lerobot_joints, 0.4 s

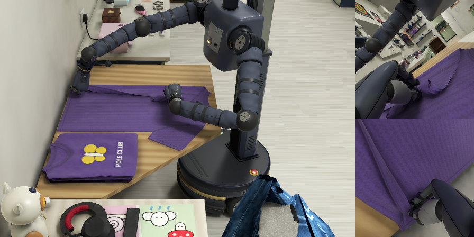R joints 81 7 -91 30 72 -68 -57, 736 -205 747, 18 -71 -68, 28 70 -66, 0, tips 14 36 125, 22 50 126, 5 51 126, -12 47 122, -27 49 110. L joints 28 47 -55 110 127 -56 -88, 328 33 750, -17 -64 -75, 25 71 -66, 0, tips 15 -38 125, 22 -53 126, 4 -51 128, -13 -47 121, -28 -49 109. Torso joints 557. Base. Camera 1021 1668 1859, -33 -75 -57, -92 39 2
{"right_j1.pos": 80.8, "right_j2.pos": 6.7, "right_j3.pos": -91.3, "right_j4.pos": 29.5, "right_j5.pos": 71.5, "right_j6.pos": -67.7, "right_j7.pos": -57.0, "right_grip.pos": 0, "right_thumb_x.pos": 14.4, "right_thumb_y.pos": 36.3, "right_thumb_z.pos": 124.9, "right_index_x.pos": 21.6, "right_index_y.pos": 49.9, "right_index_z.pos": 125.5, "right_middle_x.pos": 5.1, "right_middle_y.pos": 50.6, "right_middle_z.pos": 126.0, "right_ring_x.pos": -12.5, "right_ring_y.pos": 47.0, "right_ring_z.pos": 122.1, "right_little_x.pos": -27.2, "right_little_y.pos": 48.8, "right_little_z.pos": 109.6, "left_j1.pos": 28.3, "left_j2.pos": 47.4, "left_j3.pos": -55.3, "left_j4.pos": 109.6, "left_j5.pos": 127.4, "left_j6.pos": -56.3, "left_j7.pos": -87.8, "left_grip.pos": 0, "left_thumb_x.pos": 15.2, "left_thumb_y.pos": -38.2, "left_thumb_z.pos": 125.1, "left_index_x.pos": 22.5, "left_index_y.pos": -52.7, "left_index_z.pos": 126.4, "left_middle_x.pos": 4.4, "left_middle_y.pos": -51.1, "left_middle_z.pos": 127.6, "left_ring_x.pos": -12.6, "left_ring_y.pos": -47.1, "left_ring_z.pos": 121.2, "left_little_x.pos": -27.9, "left_little_y.pos": -48.9, "left_little_z.pos": 109.1, "t1.pos": 556.8, "forward.pos": 0.0, "left.pos": 0.0, "turn_left.pos": 0.0}

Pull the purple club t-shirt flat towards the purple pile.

{"right_j1.pos": 80.7, "right_j2.pos": 5.5, "right_j3.pos": -91.8, "right_j4.pos": 28.0, "right_j5.pos": 71.0, "right_j6.pos": -67.7, "right_j7.pos": -57.6, "right_grip.pos": 0, "right_thumb_x.pos": 19.7, "right_thumb_y.pos": 74.7, "right_thumb_z.pos": 105.2, "right_index_x.pos": 18.3, "right_index_y.pos": 28.3, "right_index_z.pos": 114.7, "right_middle_x.pos": 4.9, "right_middle_y.pos": 38.2, "right_middle_z.pos": 119.1, "right_ring_x.pos": -12.5, "right_ring_y.pos": 47.7, "right_ring_z.pos": 122.0, "right_little_x.pos": -27.2, "right_little_y.pos": 48.8, "right_little_z.pos": 109.6, "left_j1.pos": 27.9, "left_j2.pos": 47.2, "left_j3.pos": -54.9, "left_j4.pos": 109.3, "left_j5.pos": 128.1, "left_j6.pos": -56.6, "left_j7.pos": -88.6, "left_grip.pos": 0, "left_thumb_x.pos": 19.8, "left_thumb_y.pos": -76.7, "left_thumb_z.pos": 104.6, "left_index_x.pos": 18.3, "left_index_y.pos": -29.4, "left_index_z.pos": 115.3, "left_middle_x.pos": 4.8, "left_middle_y.pos": -36.8, "left_middle_z.pos": 119.4, "left_ring_x.pos": -12.6, "left_ring_y.pos": -47.0, "left_ring_z.pos": 121.2, "left_little_x.pos": -27.9, "left_little_y.pos": -48.9, "left_little_z.pos": 109.1, "t1.pos": 556.8, "forward.pos": 0.0, "left.pos": 0.0, "turn_left.pos": 0.0}
